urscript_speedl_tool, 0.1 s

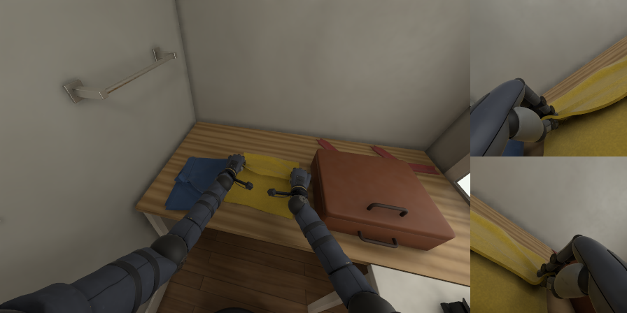R 274 632 536, 20 76 61, 24 -64 72, 0, tips 13 40 125, 24 47 125, 7 50 126, -10 43 56, -22 42 51. L 38 634 616, 25 77 59, -24 64 -73, 0, tips 16 -41 124, 22 -51 126, 4 -47 125, -12 -47 122, -28 -49 109. Base. Head 6 43. Camera 1465, 0 68 73, 100 0 0

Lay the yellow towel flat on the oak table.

speedl(in_tool([0.000, -0.011, 0.001, 0.00, 0.00, 0.00]), a=5) # right
rq_move(255) # right
set_thumb([0.000, 0.000, 0.000]) # right
set_index([0.000, 0.000, 0.000]) # right
set_middle([0.000, 0.000, 0.000]) # right
set_ring([0.000, 0.000, 0.000]) # right
set_little([0.000, 0.000, 0.000]) # right
speedl(in_tool([0.000, 0.009, 0.003, 0.04, 0.00, 0.02]), a=5) # left
rq_move(255) # left
set_thumb([0.000, 0.000, 0.000]) # left
set_index([0.000, 0.000, 0.000]) # left
set_middle([0.000, 0.000, 0.000]) # left
set_ring([0.000, 0.000, 0.000]) # left
set_little([0.000, 0.000, 0.000]) # left
set_base([0.000, 0.000, 0.00])
set_head([0.00, 0.00])
